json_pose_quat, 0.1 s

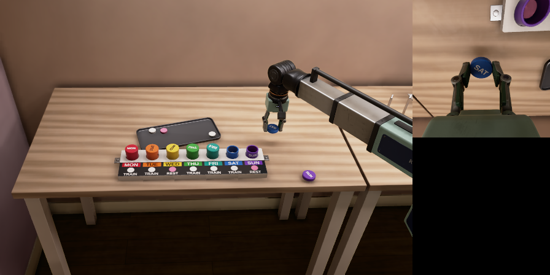R 434 -586 925, 0 0 -100, 100 2 0, 43. Base. Camera 753 573 1842, -5 -77 -64, -100 4 3
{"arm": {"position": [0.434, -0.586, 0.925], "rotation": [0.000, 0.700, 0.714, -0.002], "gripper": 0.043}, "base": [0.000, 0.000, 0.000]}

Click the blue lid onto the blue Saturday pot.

{"arm": {"position": [0.500, -0.548, 0.936], "rotation": [0.001, 0.700, 0.714, 0.000], "gripper": 0.034}}
